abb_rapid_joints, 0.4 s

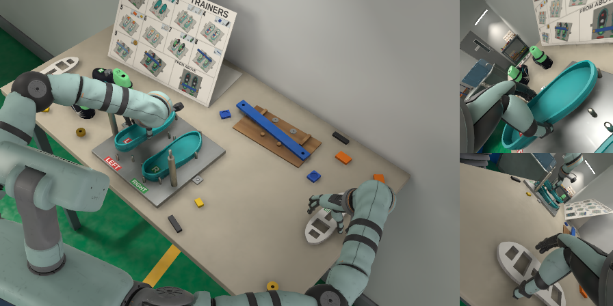R joints 60 75 -37 66 147 -98 -43, 562 -420 34, 0 0 -100, 30 95 0, 78, tips 13 -6 104, 18 84 105, 3 85 105. L joints 126 35 -118 81 127 -103 168, 603 142 65, 4 2 -100, -32 -95 -3, 52, tips 13 -10 104, 17 -74 106, 3 -74 105. Torso joints 167. Base. Camera -217 -508 1195, 58 27 -77, 42 -91 1
T_ROB_R: MoveAbsJ [59.5,75.4,-36.9,65.7,146.8,-98.2,-42.7], vmax, fine, tool0;
T_ROB_R: g_MoveTo 78.0;
T_ROB_R: Set_thumb [12.9,-6.0,104.2];
T_ROB_R: Set_index [17.7,84.5,105.2];
T_ROB_R: Set_middle [3.4,84.9,105.2];
T_ROB_L: MoveAbsJ [126.2,35.0,-118.2,81.2,126.6,-103.0,168.0], vmax, fine, tool0;
T_ROB_L: g_MoveTo 51.9;
T_ROB_L: Set_thumb [12.8,-9.8,104.1];
T_ROB_L: Set_index [17.3,-74.4,105.5];
T_ROB_L: Set_middle [3.1,-74.3,104.8];
Set_torso [166.7];
Set_base [0.0,0.0,0.0];

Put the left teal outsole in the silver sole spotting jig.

T_ROB_R: MoveAbsJ [57.5,74.0,-36.5,65.3,145.0,-96.2,-45.0], vmax, fine, tool0;
T_ROB_R: g_MoveTo 78.2;
T_ROB_R: Set_thumb [12.8,-6.0,104.1];
T_ROB_R: Set_middle [3.4,84.7,105.3];
T_ROB_L: MoveAbsJ [124.2,33.9,-118.7,81.2,124.4,-101.2,169.1], vmax, fine, tool0;
T_ROB_L: g_MoveTo 37.2;
T_ROB_L: Set_thumb [13.6,-20.9,103.1];
T_ROB_L: Set_index [16.9,-67.6,105.7];
T_ROB_L: Set_middle [3.3,-70.9,104.9];
